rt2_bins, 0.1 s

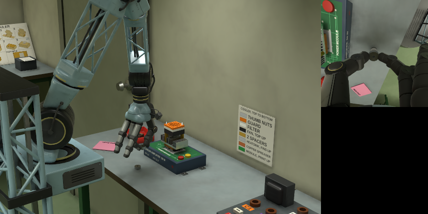R 475 95 119, 1 0 -100, -99 -13 -1, 18, tips 0 -24 175, 30 107 171, 0 17 177, -30 102 173. Camera -611 -1433 896, 58 75 -32, 79 -61 0

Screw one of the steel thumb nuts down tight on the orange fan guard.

0 140 127 141 128 128 131 250 128 128 128 128 128 128 128 128 128 128 128 128
